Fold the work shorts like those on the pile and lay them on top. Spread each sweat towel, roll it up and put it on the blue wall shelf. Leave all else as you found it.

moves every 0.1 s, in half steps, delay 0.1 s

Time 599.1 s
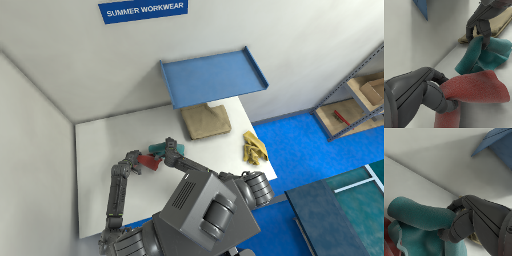C562 R477778365486597522499478597030t513518604i520560605m505561605r492534554l482533549e555745303 L438778343514598512494513401028t513481605i520441606m505440605r492466554l482467549e430739240

Lt500498500
hold
Li500501500m500501500
hold
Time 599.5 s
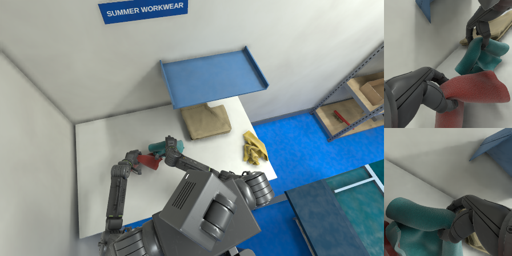C562 R477776366486596524498476597030t513518604i520560605m505561605r492534554l482533549e555744304 L438776343515598513495514401026t513479605i520441606m505441605r492466554l482467549e430739240

Li500502500
Lt500498500m500501500
hold
hold
Li500502499m500502499
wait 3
R504490500504498502500 L506490498504498502500
R506480500508498501500 L508480495506496502500
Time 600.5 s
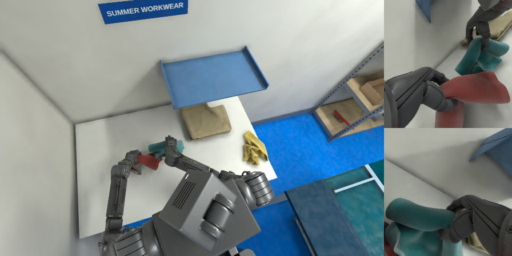C562 R477775366485596524497475597030t513518604i520560605m505561605r492534554l482533549e555744304 L438776343515598514496514401023t513479605i520444605m505443605r492466554l482467549e430739239

R508466497514496501500 L512466493512492501500
R508456497520494501500 L513454491516490501500
R508450497522494502500 L517448489518488501500
R510448497524492502500 L517446489518488501500
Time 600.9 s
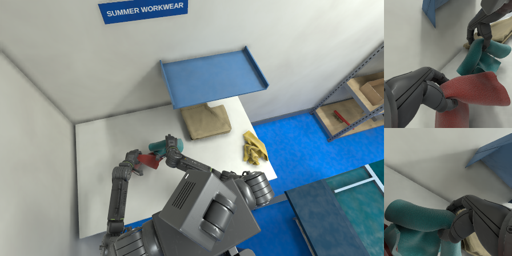C562 R478769366484593533495466594030t513518604i520560605m505561605r492534554l482533549e558745303 L440769342513597522500522402023t513479605i520444605m505443605r492466554l482467549e433740235

R510446499524492502500 L517446489520488501500
R510446499524492502500 L517446489520488501500
R508446499524494502500 L517446489520488501500
R508448499524494502500e521498511 L517446489518488501500
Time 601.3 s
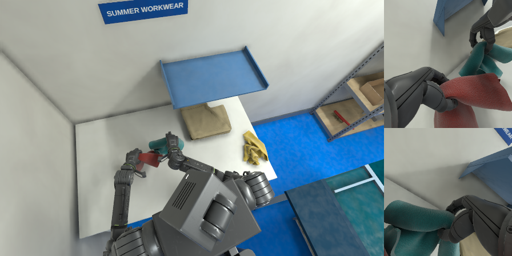C562 R479760366481588544491454588030t513518604i520560605m505561605r492534554l482533549e562745304 L442760340511594533507533406023t513479605i520444605m505443605r492466554l482467549e437742231

R508456497522494502500e519496511 L515454489516490501500
R506464498516496501500e517498511 L512464493512492501500t500498499
R506478500510498501500e510498505 L508478495
R504488500 L504488498504498502500
